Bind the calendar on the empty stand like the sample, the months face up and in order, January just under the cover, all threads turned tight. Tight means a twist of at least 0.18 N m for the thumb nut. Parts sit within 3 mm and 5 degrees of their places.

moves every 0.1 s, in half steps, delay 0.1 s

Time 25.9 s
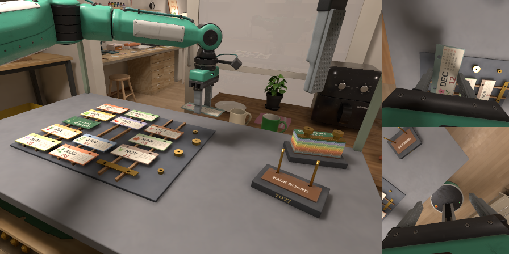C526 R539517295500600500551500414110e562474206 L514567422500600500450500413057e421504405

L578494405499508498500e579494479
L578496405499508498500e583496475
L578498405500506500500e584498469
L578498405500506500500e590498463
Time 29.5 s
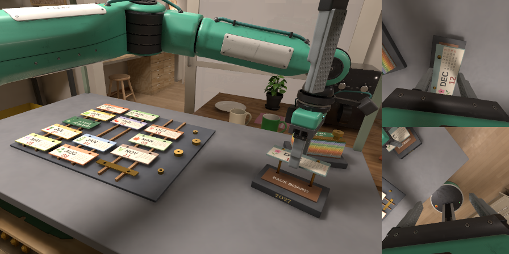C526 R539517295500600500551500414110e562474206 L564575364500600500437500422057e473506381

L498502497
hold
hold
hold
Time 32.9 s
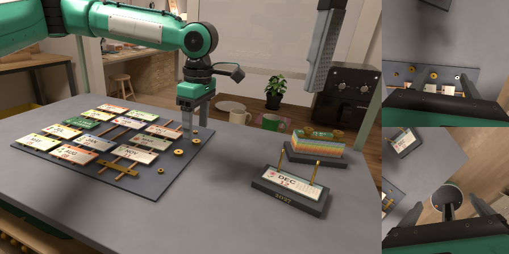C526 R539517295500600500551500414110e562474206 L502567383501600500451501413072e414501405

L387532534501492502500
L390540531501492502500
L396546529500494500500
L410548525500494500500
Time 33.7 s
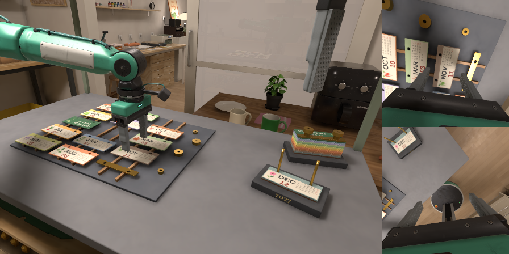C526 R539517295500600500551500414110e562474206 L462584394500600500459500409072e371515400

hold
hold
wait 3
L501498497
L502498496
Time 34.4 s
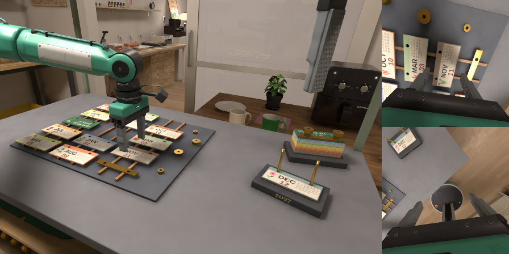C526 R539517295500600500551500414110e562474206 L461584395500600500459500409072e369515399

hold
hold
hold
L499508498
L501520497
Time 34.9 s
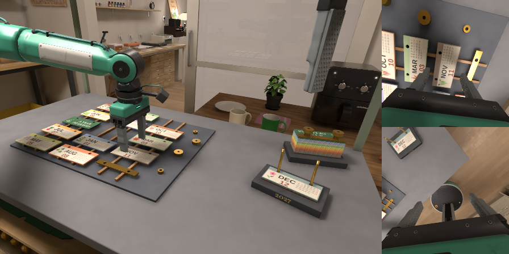C526 R539517295500600500551500414110e562474206 L462585395500600500459500409072e369515399

L502530499
L502534499
L501526497
L501516497
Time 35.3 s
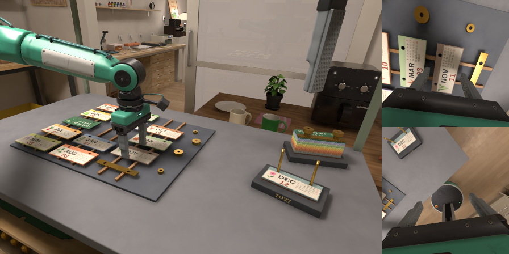C526 R539517295500600500551500414110e562474206 L462591395500600500459500409072e371516400

hold
hold
L498498497500500500474
hold
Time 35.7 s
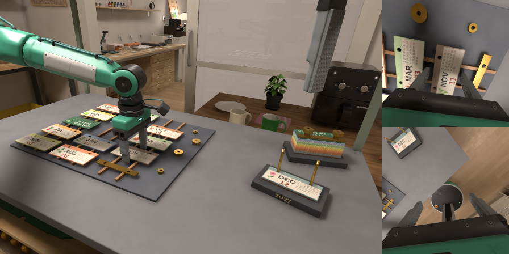C526 R539517295500600500551500414110e562474206 L462593395500600500459500409072e372516400

hold
hold
hold
hold
L499484498
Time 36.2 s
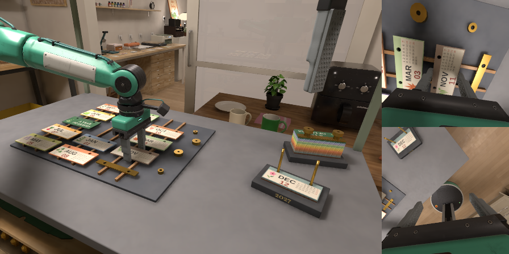C526 R539517295500600500551500414110e562474206 L462593395500600500459500409057e371516400

L502468496
L516448492e517484504
L537432487500502500500e535476511
L566428478500506500500e571468520
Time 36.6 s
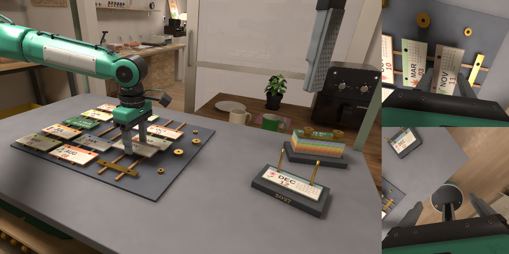C526 R539517295500600500551500414110e562474206 L465585394500600500459500409057e372515400

L592434469500508500500
L604440464500506500500
L608448462500506500500
L611460462500508500500
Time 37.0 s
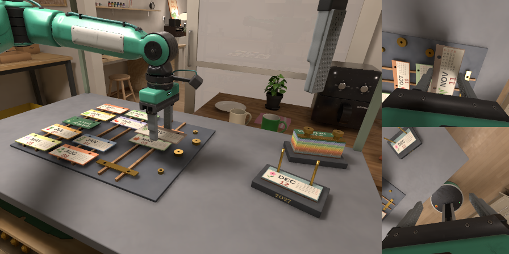C526 R539517295500600500551500414110e562474206 L485572388500600500455500411057e391507405

L615470462499510498500e624464496
L617482461501510497500
L617490461502510499500
L619496460500510500500
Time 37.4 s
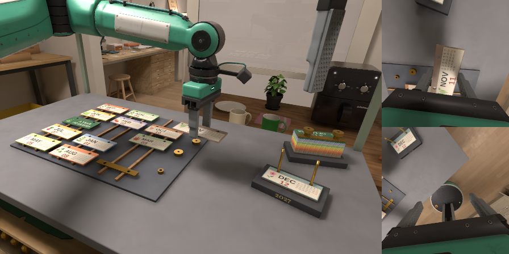C526 R539517295500600500551500414110e562474206 L511566380499600500448500414057e418500405

L619498460499508498500
L617498461501508497500e621498456
L617498461501508497500e618502448
L615498462501508497500e614506441
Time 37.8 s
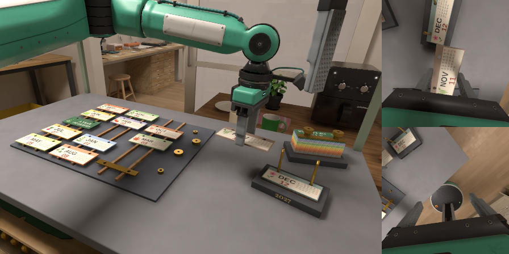C526 R539517295500600500551500414110e562474206 L538566372499600500443499418057e445499397

L610500465502508499500
L590504470502508499500
L566512478501506497500
L538520489
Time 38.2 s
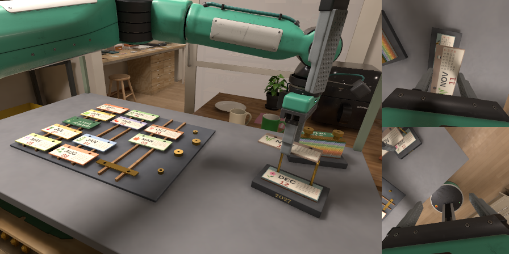C526 R539517295500600500551500414110e561474206 L560567365499600500438499422057e467501385

L513524499
L501516502
hold
hold
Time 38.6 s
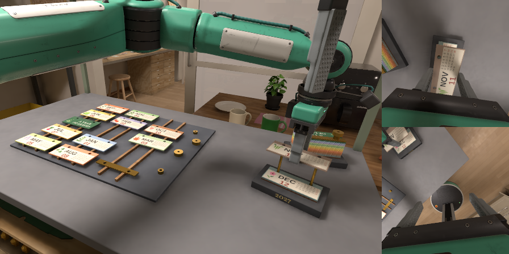C526 R539517295500600500551500414110e561474206 L564571364500600500437500422057e472504382

hold
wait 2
L496498500
hold
hold
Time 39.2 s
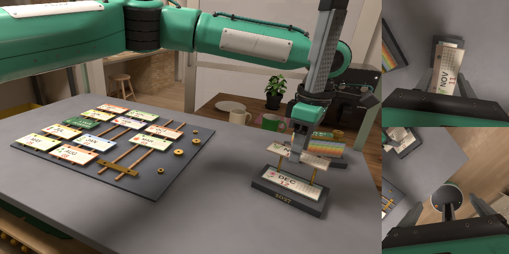C526 R539517295500600500551500414110e561474206 L564571364500600500437500422057e472504382

hold
L500500500
L502502499
L503504498
L501506497
L499508498
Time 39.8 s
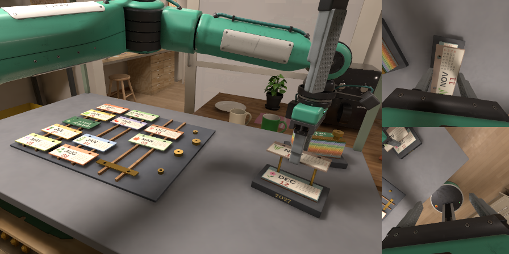C526 R539517295500600500551500414110e562474206 L564572364500600500437500422057e473505381

L497508499
L497508499
L496510498
L498508497
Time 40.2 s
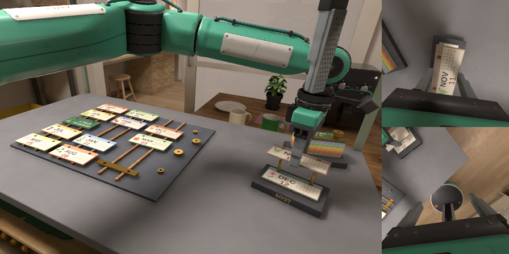C526 R539517295500600500551500414110e562474206 L565574364500600500437500422057e473506381

L499504498e507500493
L497502499
hold
hold
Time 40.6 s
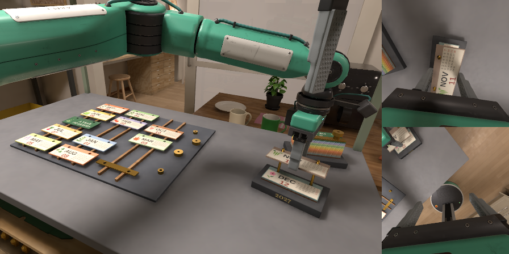C526 R539517295500600500551500414110e561474206 L564576364500600500437500422057e473506381

hold
L499508498
L499522498
L499538498
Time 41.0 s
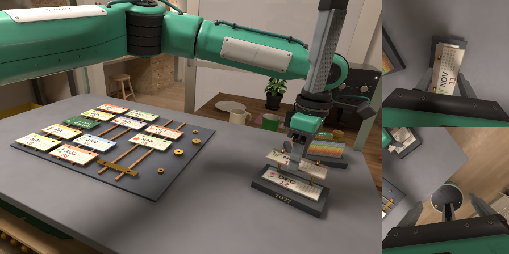C526 R539517295500600500551500414110e561474206 L564577364500600500437500422057e473506381

L499546498
L499546498
L497538499
L497522499
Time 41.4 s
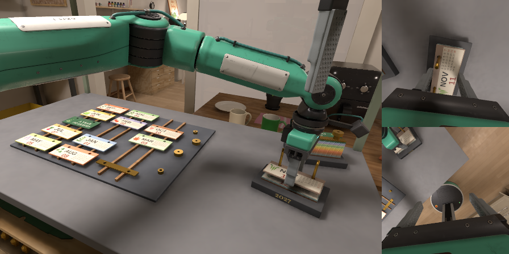C526 R539517295500600500551500414110e561474206 L565587364500600500437500422057e474512381

L499508498500500500515
L499500498
hold
hold
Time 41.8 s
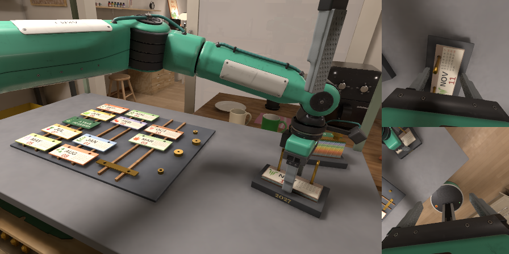C526 R539517295500600500551500414110e561474206 L565590364500600500437500422072e474514381

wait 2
L497486499e504488495
L497468499e501482497
L499440498e501474497
L494420501e494466501
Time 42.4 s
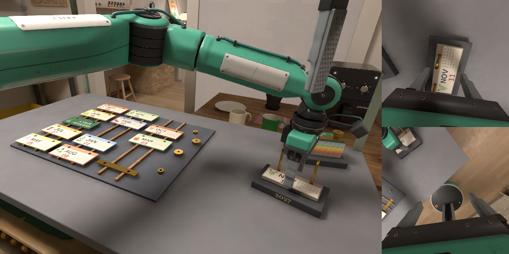C526 R539517295500600500551500414110e561474206 L565587364500600500437500422072e474511381

L481412512e485460509
L464422525e469464522
L441446548500496500500e444474539
L420474564500492500500e424486552
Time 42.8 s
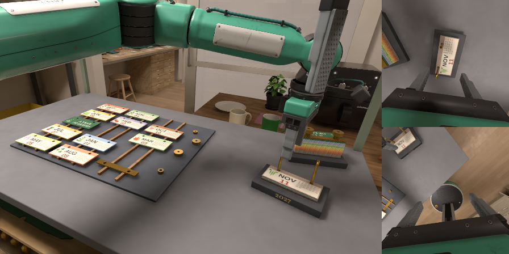C526 R539517295500600500551500414110e562474206 L559568368500600500438500422072e469502384

L407492574500492500500e416496554
L405496578500494500500e409502551
L405498578500494500500e408504545
L404498576499492503500e408504538
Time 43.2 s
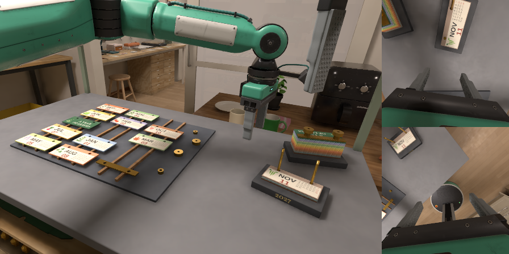C526 R539517295500600500551500414110e562474206 L539566385501600500442501419072e449500396

L404498573499492503500e411506531
L405500575500494500500e406510527
L405506575500492500500e412512521
L405512575501492502500e413516516
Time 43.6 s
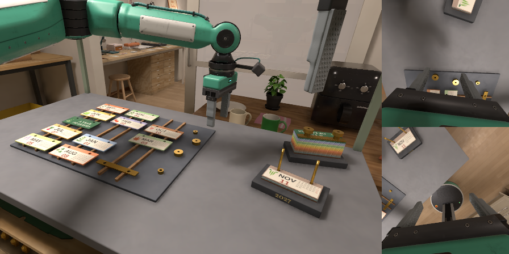C526 R539517295500600500551500414110e562474206 L518567402501600500447500415072e427501403

L407520574501492502500e420520512
L409530573500494500500e423524508
L411540569500496500500e429524504
L416546566500494500500e437526501
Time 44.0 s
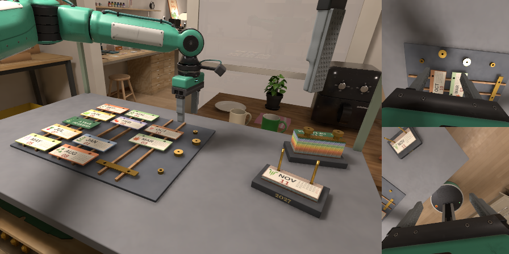C526 R539517295500600500551500414110e562474206 L497573418500600500451500413072e407505406

L428546559e452520499
L440542547501496502500e466516498
L458530531
L476516517
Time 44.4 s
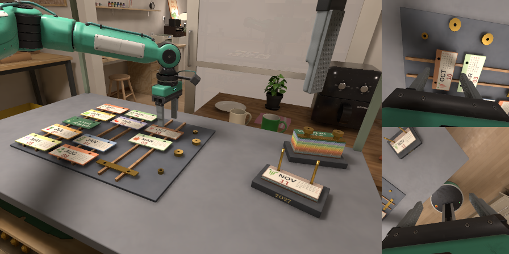C526 R539517295500600500551500414110e562474206 L482583431500600500454499411072e394510406

L488506507502498499500
L496500500
L498496497500500500500
hold
L501498497
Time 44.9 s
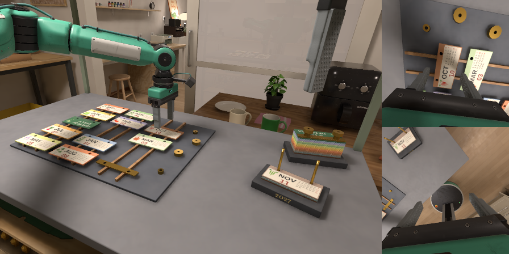C526 R539517295500600500551500414110e561474206 L480585432500600500455500411072e391511405

L501508497
L500518496
L498528497
L498534497
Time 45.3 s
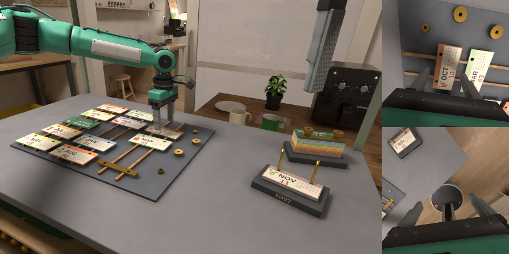C526 R539517295500600500551500414110e561474206 L480586432500600500455500411072e392512405

L500526496
L500514496
hold
hold
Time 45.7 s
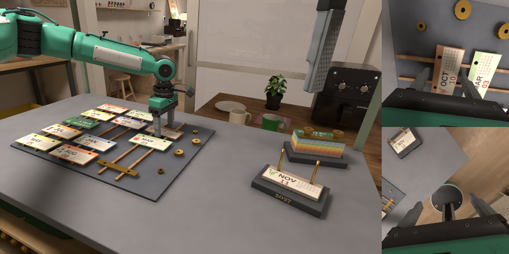C526 R539517295500600500551500414110e561474206 L480593432500600500455500411072e393514406

L499496498500500500474
L499498498
hold
hold
